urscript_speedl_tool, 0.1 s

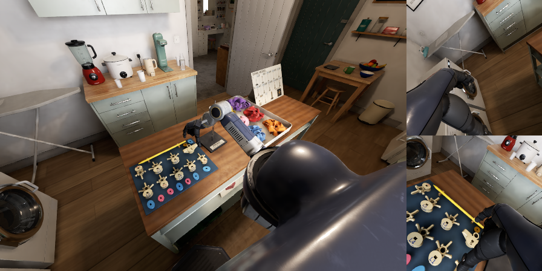R -58 501 473, -14 98 -16, -78 -1 63, 61, tips 15 -6 124, 16 96 125, 6 44 74, -10 40 66, -22 39 60. L -564 263 48, 0 100 0, 64 0 -76, 96, tips 15 12 123, 21 -106 124, 4 -106 125, -13 -107 122, -28 -104 102. Base. Head -40 45. Camera 1537, 0 70 71, 100 0 0

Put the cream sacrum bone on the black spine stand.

speedl(in_tool([-0.113, 0.124, 0.156, -0.14, 0.17, 0.56]), a=5) # right
rq_move(125) # right
set_thumb([0.000, 0.000, 0.000]) # right
set_index([-0.010, 0.014, -0.007]) # right
set_middle([0.000, 0.000, 0.000]) # right
set_ring([0.000, 0.000, 0.000]) # right
set_little([0.000, 0.000, 0.000]) # right
speedl(in_tool([0.000, 0.000, 0.000, 0.00, 0.00, 0.00]), a=5) # left
rq_move(0) # left
set_thumb([0.000, 0.000, 0.000]) # left
set_index([0.000, 0.000, 0.000]) # left
set_middle([0.000, 0.000, 0.000]) # left
set_ring([0.000, 0.000, 0.000]) # left
set_little([0.000, 0.000, 0.000]) # left
set_base([0.000, 0.000, 0.00])
set_head([0.00, 0.00])
